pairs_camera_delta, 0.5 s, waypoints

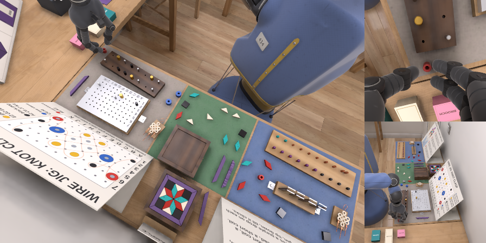R -313 -305 714, -6 33 94, -74 62 -27, 19, tips 0 -21 177, 15 21 178, -15 20 178. Base. Camera 634, 6 -34 -94

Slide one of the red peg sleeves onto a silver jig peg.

position x=-1 y=+9 z=+23 grip=-1 thumb thumb_x=+0 thumb_y=+0 thumb_z=+0 index index_x=+0 index_y=+0 index_z=+0 middle middle_x=+0 middle_y=+0 middle_z=+0 | base forward=+0 left=+0 turn_left=+0.0
